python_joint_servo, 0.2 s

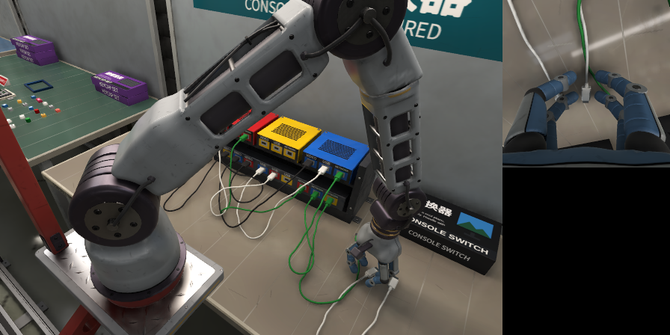R joints 45 45 113 1 22 -116, 615 -358 829, 0 0 -100, 34 94 0, 27, tips 19 -21 147, 18 21 147, -18 21 147, -18 -21 147. Torso joints 464. Base. Camera 66 -386 1481, 66 46 -59, 58 -81 2
arm.servo_j([0.785, 0.789, 1.968, 0.013, 0.386, -2.020])
arm.gripper.move(0.027)
arm.move_thumb(0.019, -0.021, 0.147)
arm.move_index(0.018, 0.021, 0.147)
arm.move_middle(-0.018, 0.021, 0.147)
arm.move_ring(-0.018, -0.021, 0.147)
torso.move(0.464)
base.move(0.000, 0.000, 0.000)

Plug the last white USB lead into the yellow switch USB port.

arm.servo_j([0.780, 0.811, 1.967, -0.009, 0.361, -1.942])
arm.move_middle(-0.018, 0.022, 0.147)
arm.move_ring(-0.018, -0.022, 0.147)
